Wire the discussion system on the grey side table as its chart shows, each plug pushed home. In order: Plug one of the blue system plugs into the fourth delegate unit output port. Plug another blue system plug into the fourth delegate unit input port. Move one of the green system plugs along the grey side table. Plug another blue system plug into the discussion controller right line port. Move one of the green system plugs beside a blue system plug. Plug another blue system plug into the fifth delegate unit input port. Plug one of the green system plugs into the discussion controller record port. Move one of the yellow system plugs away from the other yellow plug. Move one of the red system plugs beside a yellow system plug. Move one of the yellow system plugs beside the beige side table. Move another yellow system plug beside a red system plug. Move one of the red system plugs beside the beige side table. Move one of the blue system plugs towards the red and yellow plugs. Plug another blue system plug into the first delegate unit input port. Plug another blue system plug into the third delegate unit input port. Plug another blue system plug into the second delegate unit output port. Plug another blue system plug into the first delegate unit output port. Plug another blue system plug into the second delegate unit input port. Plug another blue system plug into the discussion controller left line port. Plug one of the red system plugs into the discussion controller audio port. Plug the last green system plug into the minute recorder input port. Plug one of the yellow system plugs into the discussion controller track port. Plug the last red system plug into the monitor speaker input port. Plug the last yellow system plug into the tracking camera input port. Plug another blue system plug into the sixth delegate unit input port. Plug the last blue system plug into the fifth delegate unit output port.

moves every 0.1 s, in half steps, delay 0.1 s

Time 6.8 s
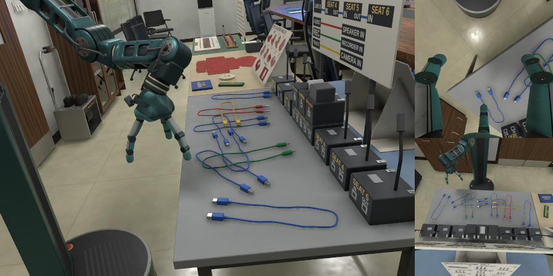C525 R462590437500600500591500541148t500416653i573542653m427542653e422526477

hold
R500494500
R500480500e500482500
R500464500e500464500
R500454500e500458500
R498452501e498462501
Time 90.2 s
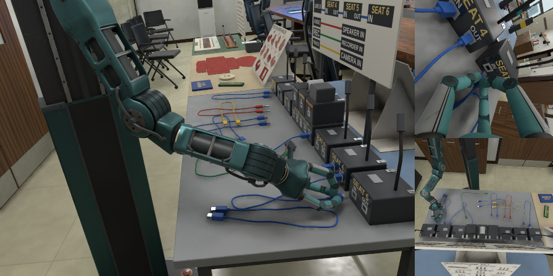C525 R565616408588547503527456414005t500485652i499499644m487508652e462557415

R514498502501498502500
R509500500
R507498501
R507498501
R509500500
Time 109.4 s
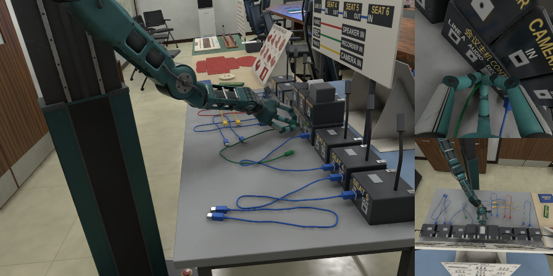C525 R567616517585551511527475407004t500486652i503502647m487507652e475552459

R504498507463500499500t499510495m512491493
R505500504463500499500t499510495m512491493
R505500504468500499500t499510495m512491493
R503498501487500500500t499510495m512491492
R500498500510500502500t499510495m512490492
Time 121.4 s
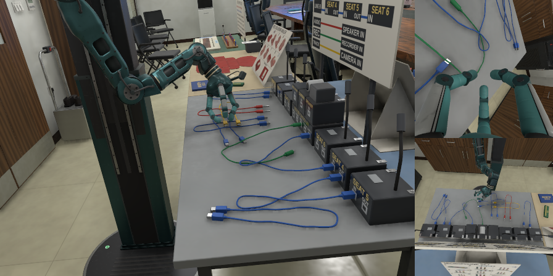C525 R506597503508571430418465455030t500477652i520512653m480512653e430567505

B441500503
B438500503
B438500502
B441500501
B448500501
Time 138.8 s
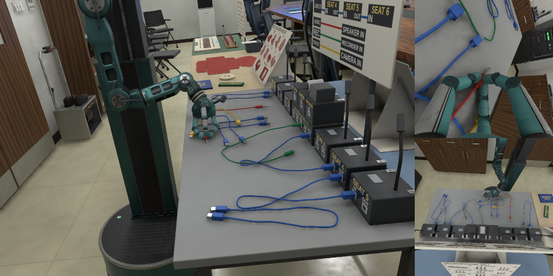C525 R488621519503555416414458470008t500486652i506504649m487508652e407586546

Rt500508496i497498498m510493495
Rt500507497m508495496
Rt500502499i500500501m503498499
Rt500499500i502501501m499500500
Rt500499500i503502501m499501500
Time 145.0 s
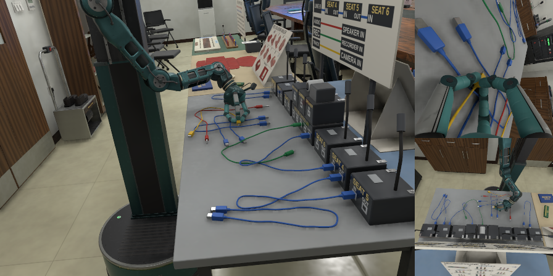C525 R520620548505555417415458468004t500485651i499499643m487507650e443576563

R502476521500478500500t500525485i486492489m529483478
R501472524500474500500t500519490i492496495m523487485
R500470527500470500500
R501468531500466500500
R501470533500466500500
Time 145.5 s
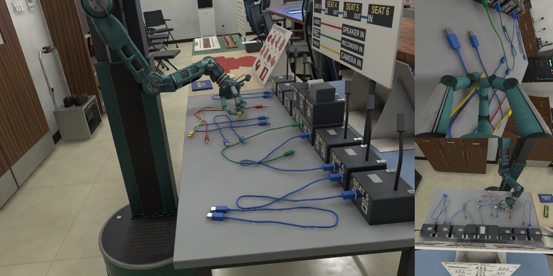C525 R521613555525555420426458448005t500484652i499499643m487507651e436579561

R501472533500464500500
R501474533500464500500
R501478533500464500500
R502480535500464500500
R502482535500464500500
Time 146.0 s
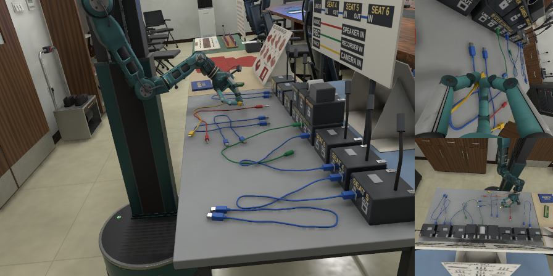C525 R522606565551555434448458426005t500484652i499499643m487507651e428582558

R502482535500464500500
R501482533500464500500
R500484534500462500500
R501486536500462500500
R502486535502464499500
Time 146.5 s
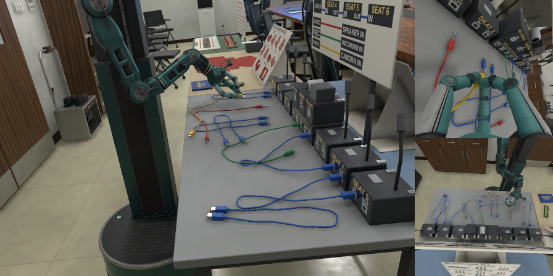C525 R523601575571555456477458412005t500484652i499499643m487507651e424584555

R502486535500464500500
R501488536500464500500
R499490537500464500500
R498494535500464500500
R496494536500464500500
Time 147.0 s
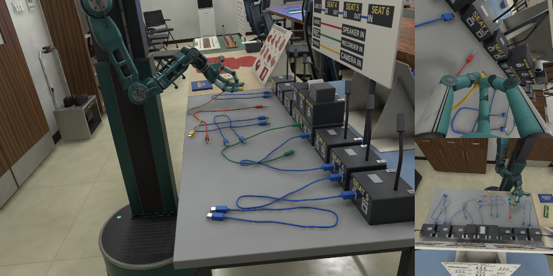C525 R523598586582555482508458409005t500484652i499499643m487507651e423584554

R494496537500462500500
R493498538500462500500
R487502536501464502500
R483504536501464502500
R479504538500464500500
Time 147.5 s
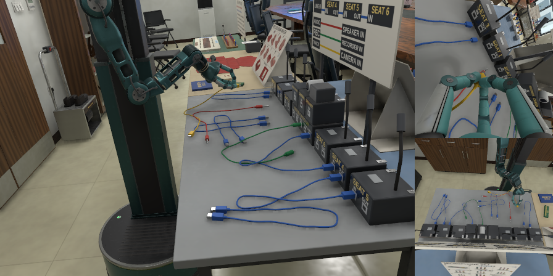C525 R521597597583555512539459418005t500484652i499499643m487507651e424584553

R476502537500464500500
R474504536500462500500
R469506536500462500500
R468506537501464502500
R465506536501464502500
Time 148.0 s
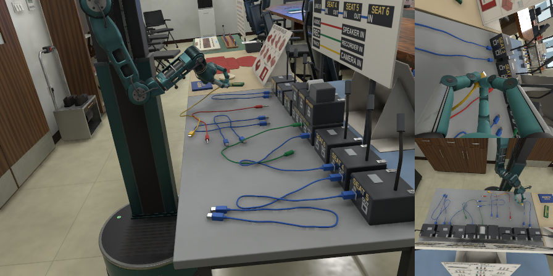C525 R513598608574554540565458436005t500484652i499499643m487507651e424584552

R461508538500462500500
R459510537500462500500
R456514537500464500500
R453518536500464500500
R449522536500462500500
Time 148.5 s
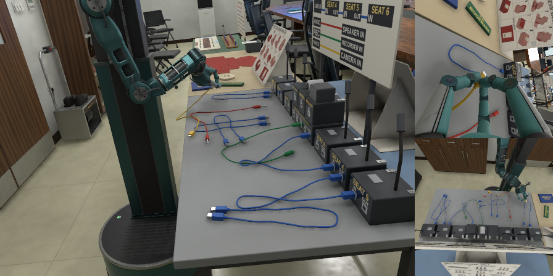C525 R501601619556554563583458463005t500484652i499499643m487507651e425584553

R444526536500462500500
R441530538498464501500
R435536540498466501500
R436536542501468502500
R441534538501470502500
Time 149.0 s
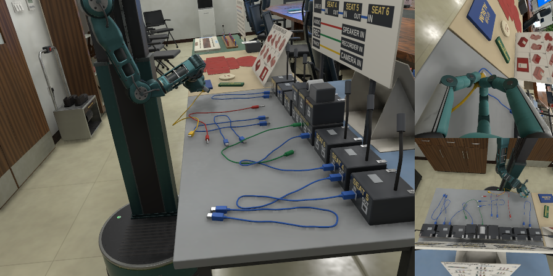C525 R484610630531555578591458493005t500484652i499499643m487507651e425584554

R453532531500476500500t500521488i491494493m524486483
R466534522500486500500t500520489i492495494m523487484
R481532512500492500500
R493528504
R500520500
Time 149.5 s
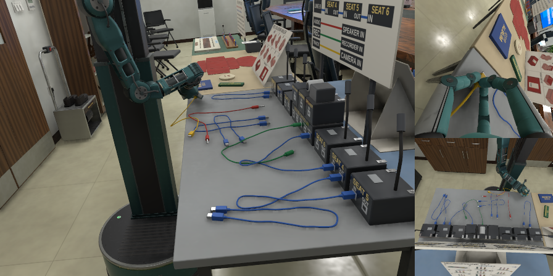C525 R474619637518554582591458507005t500484652i499499643m487507651e423584556

R500512500
hold
Rt500522487i489494492m526485481
Rt500525485i486492489m529483478
Rt500527482i484491486m531482474
hold
Rt500515493i492495494m517490490
Rt500500501i500500501m500500501
Rt500499500i501500500m499500500
Rt500499499i502501500m499501499
Rt500498499i502501500m499501499
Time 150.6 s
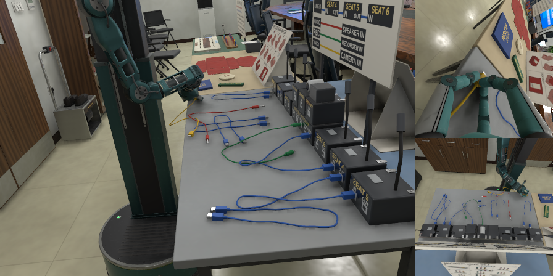C525 R474621637518554582591458507007t500482652i499500643m486508652e423584556

Rt500498500i503502501m498501500
Rt500495500i512507505m495503500
Rt500494501i516509507m495503501
Rt500493501i514508507
Rt500493501i509505504
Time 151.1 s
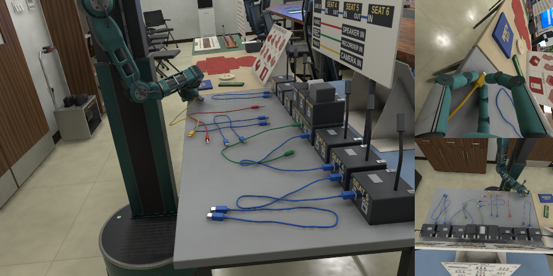C525 R474621637518554582591458507021t500479651i512507649m482511651e423584556

Ri505503502m497501501
Rt500494502i503502501m497501502
Rt500497501i500500501m500500501
Rt500504499i493496497m507496497
Rt500510497i486492493m514492493
